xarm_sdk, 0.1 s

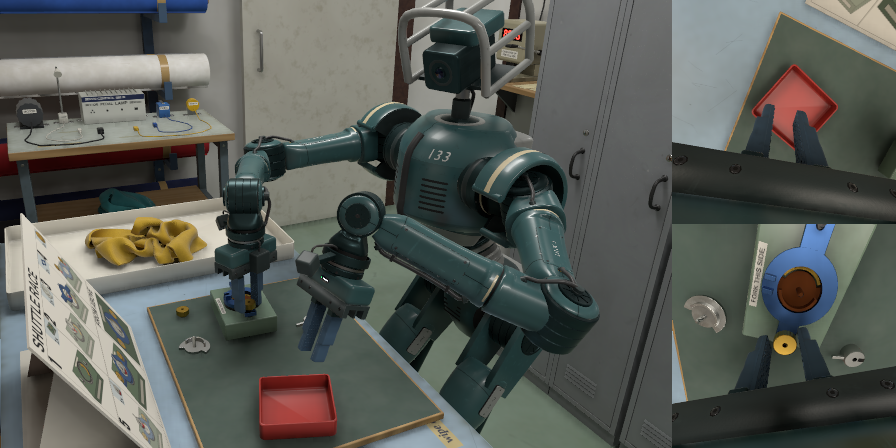R 504 21 79, 0 1 -100, -93 -38 0, 31. L 508 296 148, 37 5 -93, 14 -99 1, 22. Base. Camera 847 957 659, -45 -80 -39, -88 48 3
right.set_servo_cartesian([504.4, 21.1, 79.3, -179.9, 0.8, -67.9])
right.set_gripper_position(236)
left.set_servo_cartesian([507.8, 296.0, 148.2, 179.6, -21.9, 8.5])
left.set_gripper_position(173)
base.move(0.0, 0.0, 0.0)

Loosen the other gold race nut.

right.set_servo_cartesian([504.2, 21.2, 79.3, -180.1, 0.8, -89.1])
left.set_servo_cartesian([507.8, 296.1, 148.2, 179.6, -21.9, 8.5])
